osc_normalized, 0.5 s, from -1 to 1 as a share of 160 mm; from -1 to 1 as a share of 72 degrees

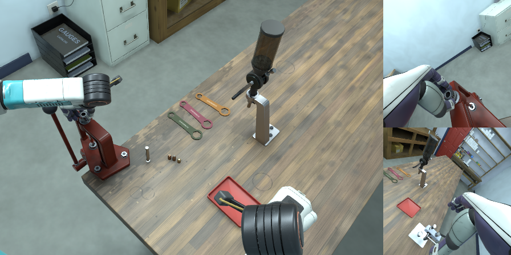R 519 -233 437, 0 0 -100, 100 0 0, 93, tips 15 -10 122, 21 103 119, 4 105 123, -13 105 119, -28 101 98. L 502 401 204, 1 0 -100, 19 -98 0, 19, tips 14 -30 122, 22 -64 123, 4 -64 123, -12 -58 119, -28 -60 108. Camera 205 -257 1085, 46 36 -81, 68 -73 6

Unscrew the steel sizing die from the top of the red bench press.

[0.000, 0.000, 0.000, 0.000, 0.000, 0.000, -1.00, 0.000, 0.000, 0.000, 0.000, 0.000, 0.000, 0.000, 0.000, 0.000, 0.000, 0.000, 0.000, 0.000, 0.000, 0.000, -0.001, 0.002, 0.024, 0.006, -0.002, 0.231, 0.91, 0.003, 0.038, 0.019, 0.001, -0.020, 0.006, -0.006, -0.012, -0.001, 0.000, 0.000, 0.000, 0.000, 0.000, 0.000]
